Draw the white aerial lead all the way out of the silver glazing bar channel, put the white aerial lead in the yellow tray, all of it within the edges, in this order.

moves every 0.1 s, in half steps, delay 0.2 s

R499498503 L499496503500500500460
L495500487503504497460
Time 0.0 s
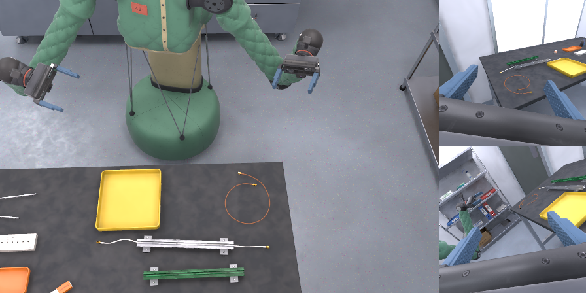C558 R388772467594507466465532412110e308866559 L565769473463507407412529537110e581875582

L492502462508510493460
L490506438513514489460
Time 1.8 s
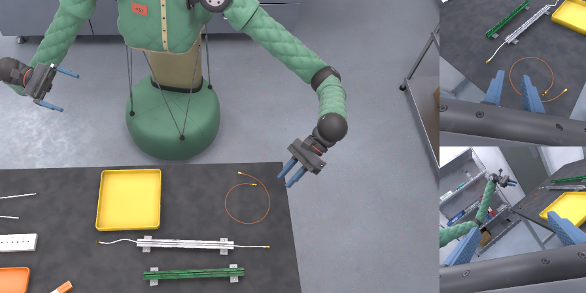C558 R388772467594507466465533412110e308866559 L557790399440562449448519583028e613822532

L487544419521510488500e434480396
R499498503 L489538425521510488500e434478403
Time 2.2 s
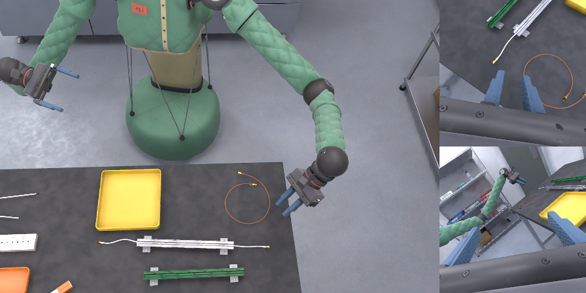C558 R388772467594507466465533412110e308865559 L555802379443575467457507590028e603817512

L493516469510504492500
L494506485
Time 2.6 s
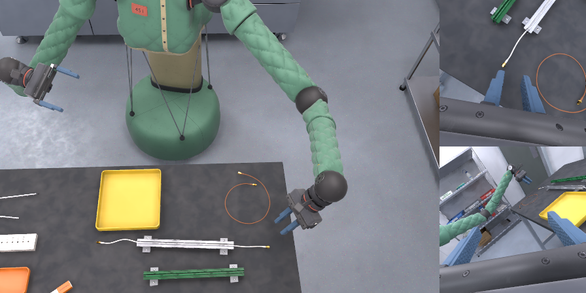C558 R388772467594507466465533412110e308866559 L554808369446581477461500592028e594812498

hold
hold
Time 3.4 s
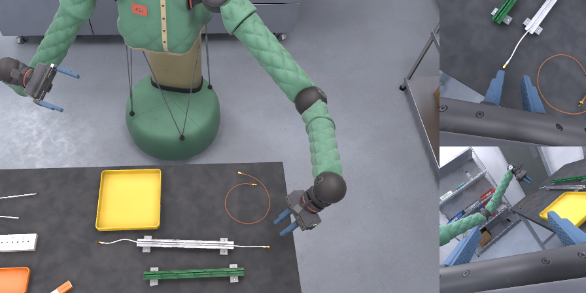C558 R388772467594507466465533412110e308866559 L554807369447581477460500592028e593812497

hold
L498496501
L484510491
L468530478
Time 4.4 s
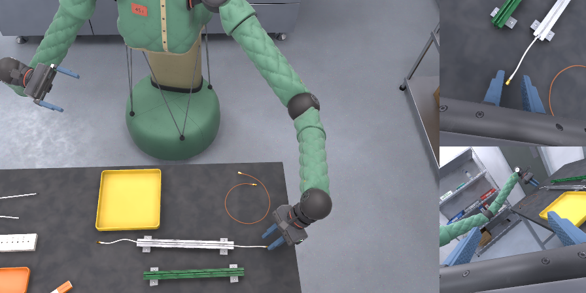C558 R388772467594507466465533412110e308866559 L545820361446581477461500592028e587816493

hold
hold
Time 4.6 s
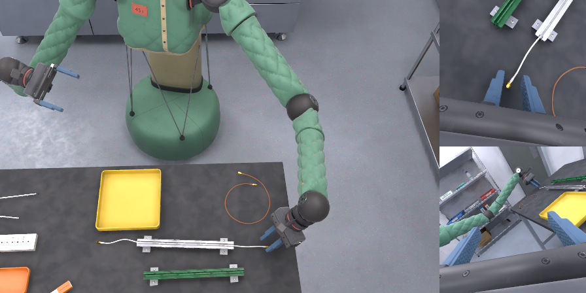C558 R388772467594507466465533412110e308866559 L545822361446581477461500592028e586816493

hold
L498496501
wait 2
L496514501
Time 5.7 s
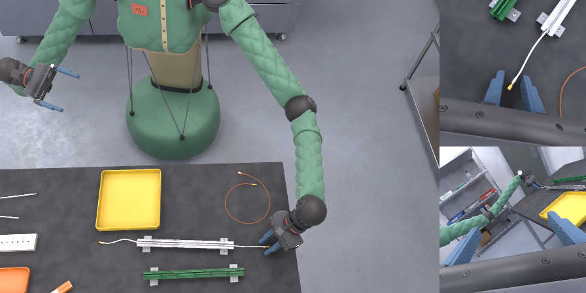C558 R388772467594507466465533412110e308866559 L544827360446581477461500592028e585819494

hold
hold
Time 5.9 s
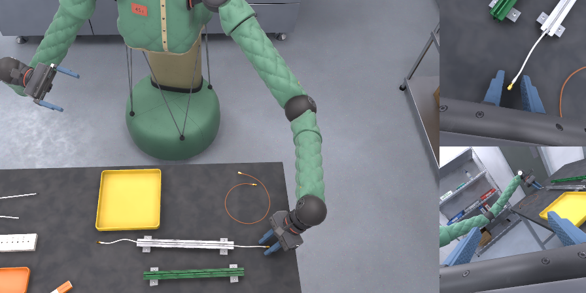C558 R388772467594507466465533412110e308866559 L544827360446581477461500592028e585819494

hold
hold
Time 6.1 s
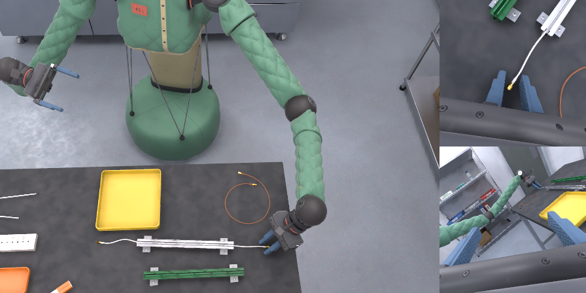C558 R388772467594507466465533412110e308866559 L544827360446581477461500592014e585819494

hold
hold
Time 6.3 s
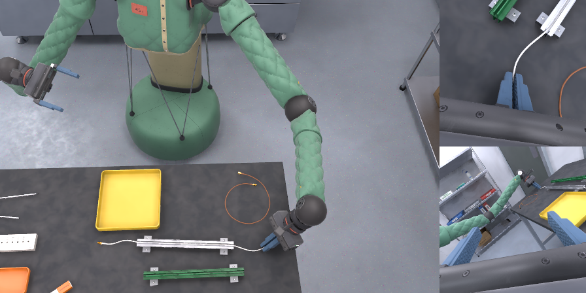C558 R388772467594507466465533412110e308866559 L544827360446581477461500592004e585819494

hold
L484480504
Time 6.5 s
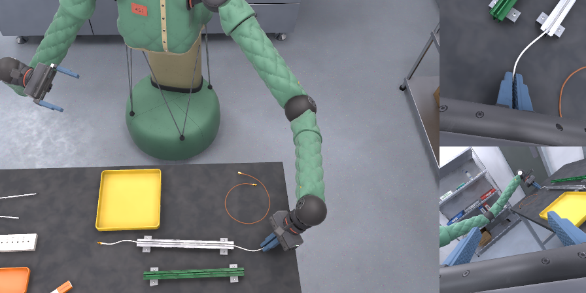C558 R388772467594507466465533412110e308866559 L544827360446581477461500592004e585819494

L468460505
L454444508
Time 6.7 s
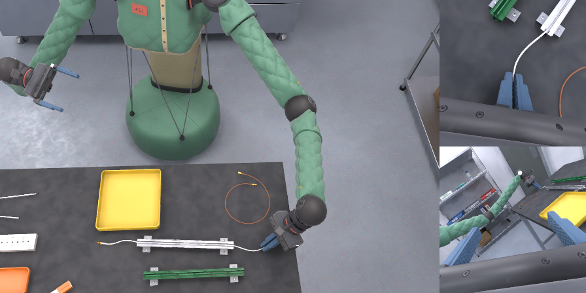C558 R388772467594507466465533412110e308866559 L544827360446581477461500592004e585819493

L442438511
L427434516
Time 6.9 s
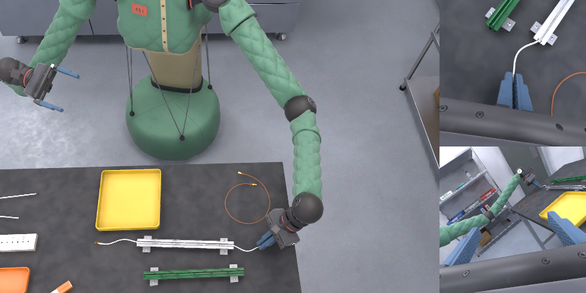C558 R388772466594507466465533412110e308866559 L540823361447581477460500592004e584819493

L418434520500498500500e467496474
L414436521e464498473
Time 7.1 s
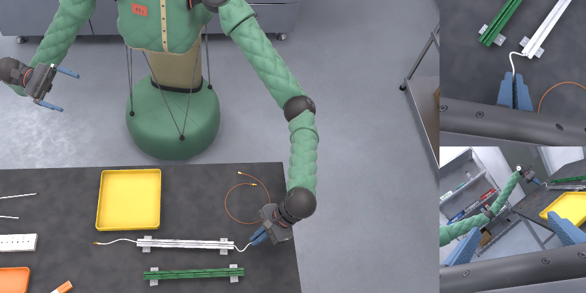C558 R388772467594507466465533412110e308866559 L533816362447581477460500592004e583817491

L408438523500498500500e464496471
L410442522500498500500e462494471
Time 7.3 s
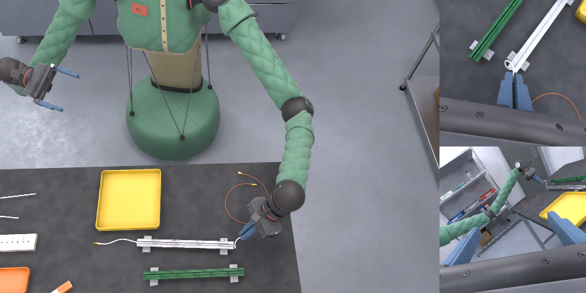C558 R388772467594507466465533412110e308865559 L524809364447581476460500591004e581817489

L408438523500496500500e459492468
L409440525e457492469
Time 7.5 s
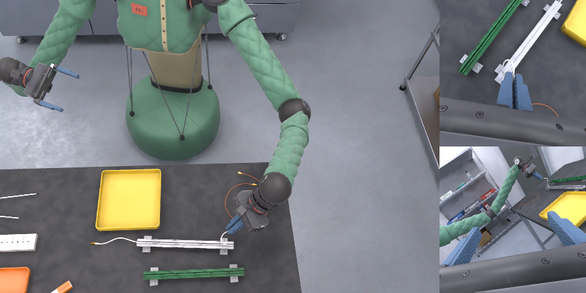C558 R388772467594507466465533412110e308866559 L514803366447582476459500591004e578816487

L410444527500496500500e457492469
L407442526e451488467
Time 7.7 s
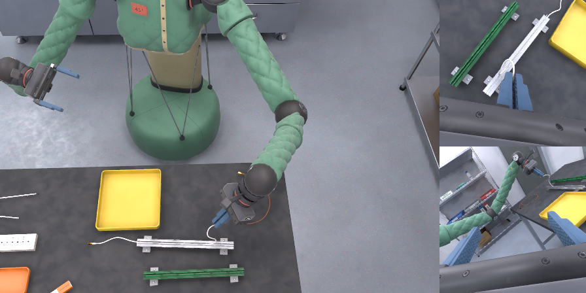C558 R388772467594507466465533412110e308865559 L504797368448582475457500590004e574815484

L410442527500496500500e449488466
L410440527
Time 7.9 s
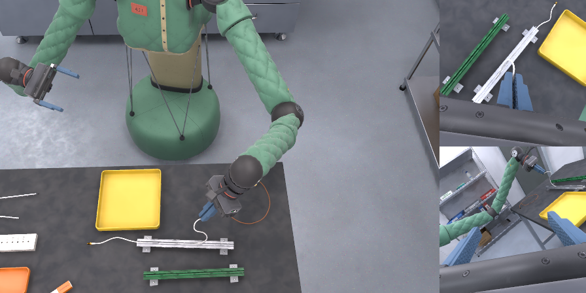C558 R388772467594507466465533412110e308865559 L494791371448582474456501590004e570814481

L413442526500496500500
L413440526500496500500
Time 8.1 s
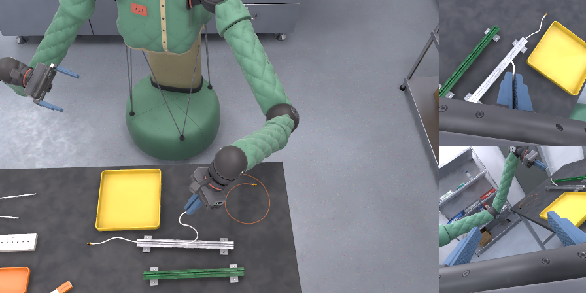C558 R388772467594507466465533412110e308865559 L484785373449582474455500589004e566812477

L413438526500496500500
L413436526500494500500e434476465
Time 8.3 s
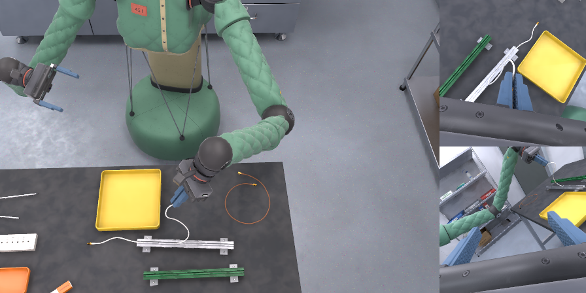C558 R388772467594507466465533412110e308865559 L474779376449582473453500588004e561810474

L418434526500494500500e433476467
L420434525500494500500
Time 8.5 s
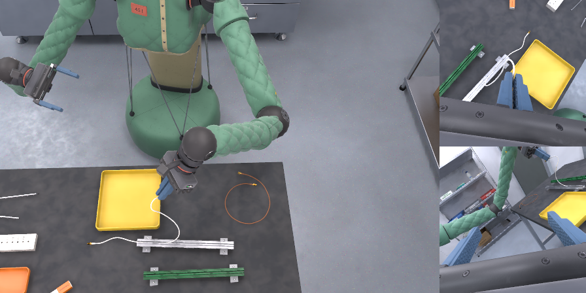C558 R388772467594507466465533412110e308865559 L464772378450582472452500588004e555807470

L422428525500494500500
L424424524500494500500
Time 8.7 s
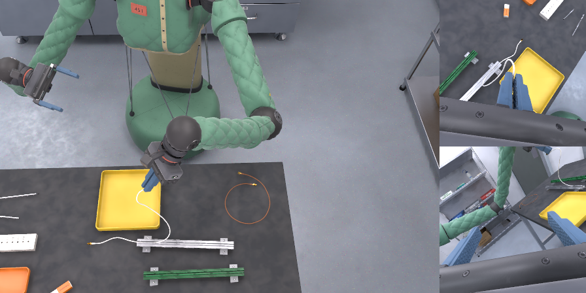C558 R388772467594507466465533412110e308865559 L455765381451582471450500586004e548804466

L430422524500492500500e460430472
L436414522500492500500e463424475
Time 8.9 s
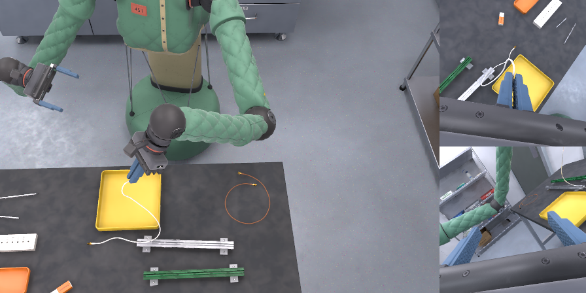C558 R388772467594507466465533412110e308865559 L446757383452582470448500585004e542799462

L444408521498492501500e458424477
L451406516498492501500e468412482
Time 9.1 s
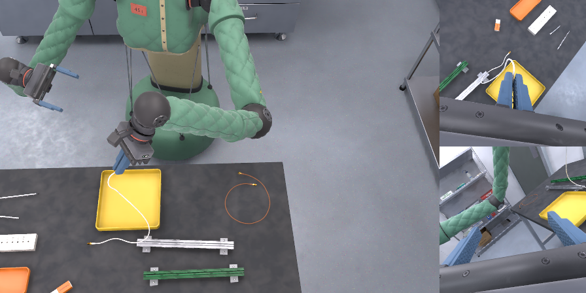C558 R388772467594507466465533412110e308865559 L440751385453582469445500584004e538791459

L462400512501494502500e471404485
L478402510501496502500e471418490
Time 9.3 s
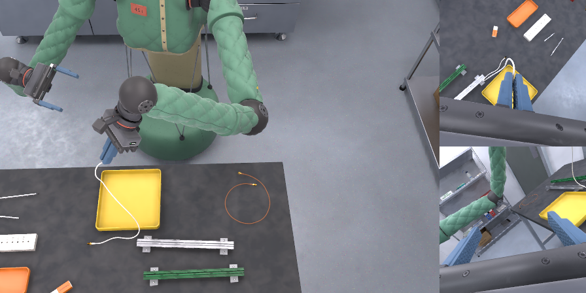C558 R388772467594507466465533412110e308865559 L432739387454582467442501582004e533782457

L488406509e483414495
L495416504500498500500e489422500
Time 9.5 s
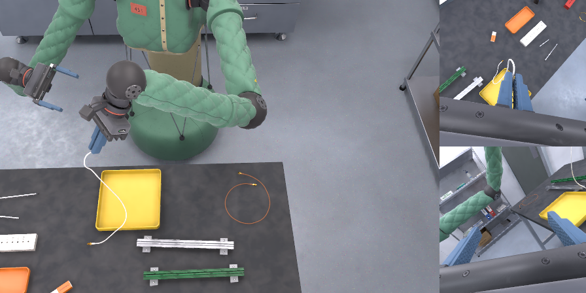C558 R388772467594507466465533412110e308865559 L428728388454582466441500580004e531771455

L501428504
L501450504
